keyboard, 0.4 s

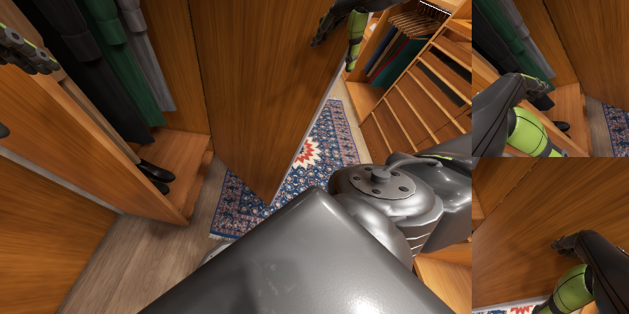R 228 155 420, 12 97 20, -42 -13 90, 96, tips 15 -12 123, 21 106 124, 4 106 125, -12 107 122, -25 104 102. L -256 104 175, 18 98 13, 14 11 -98, 96, tips 15 12 123, 21 -106 124, 4 -106 125, -13 -107 122, -28 -104 102. Camera 1337, 0 81 59, 100 0 0

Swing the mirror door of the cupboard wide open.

R> d30 f2 w27 i2 e3 j1 little -1 0 0 L> d1 w1
